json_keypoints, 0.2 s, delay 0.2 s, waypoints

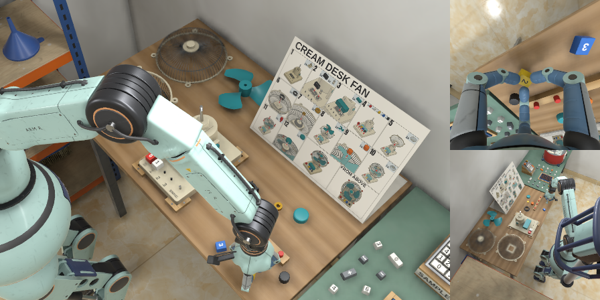R 280 -498 30, 1 -1 -100, 85 52 0, 20, tips 0 -17 132, 17 8 133, -16 8 133. Base. Camera -75 -794 1168, 39 43 -81, 74 -67 0
{"arm": {"points": [279.5, -497.2, 150.5, 263.2, -508.5, 30.4, 297.5, -487.4, 30.6], "thumb": [0.0, -17.5, 132.3], "index": [17.1, 8.3, 133.2], "middle": [-16.2, 7.7, 133.3]}, "base": [0.0, 0.0, 0.000]}

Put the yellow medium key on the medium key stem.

{"arm": {"points": [283.7, -451.0, 162.5, 272.4, -456.9, 42.5, 295.1, -445.0, 42.5], "thumb": [0.0, -14.3, 130.4], "index": [9.2, 4.8, 128.9], "middle": [-8.1, 4.4, 128.2]}, "base": [0.1, 0.5, 0.000]}
